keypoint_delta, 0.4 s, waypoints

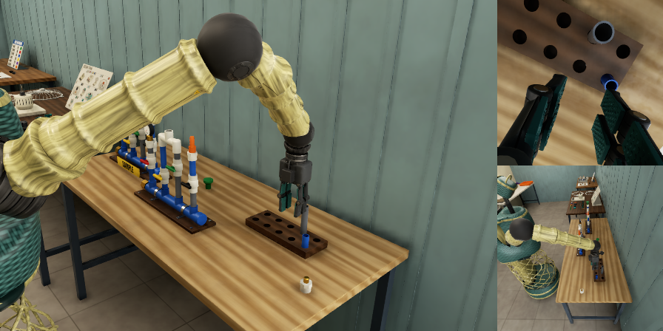R 146 572 1138, -1 100 1, 78 1 -62, 40. Base. Camera 720, 1 36 93, 100 -3 0

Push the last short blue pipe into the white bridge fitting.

R541555481501501498502500501 B500500500
